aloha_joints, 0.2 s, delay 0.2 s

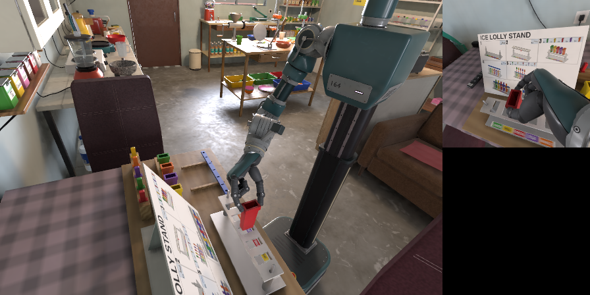R joints 13 15 -32 115 11 -62 71, 521 56 208, 18 69 -70, 97 -26 -1, 26, tips 14 19 124, 15 75 125, 6 45 62, -10 43 56, -22 42 51. Torso joints 848. Camera 851 315 673, -52 -62 -58, -79 61 6
[0.219, 0.256, -0.554, 2.009, 0.193, -1.082, 1.233, 0.27, 0.014, 0.019, 0.124, 0.015, 0.075, 0.125, 0.006, 0.045, 0.062, -0.010, 0.043, 0.056, -0.022, 0.042, 0.051, 0.848]

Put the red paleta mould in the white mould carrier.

[0.190, 0.261, -0.568, 1.954, 0.173, -1.001, 1.247, 0.12, 0.015, 0.033, 0.121, 0.017, 0.061, 0.123, 0.006, 0.045, 0.062, -0.010, 0.043, 0.056, -0.021, 0.041, 0.051, 0.847]
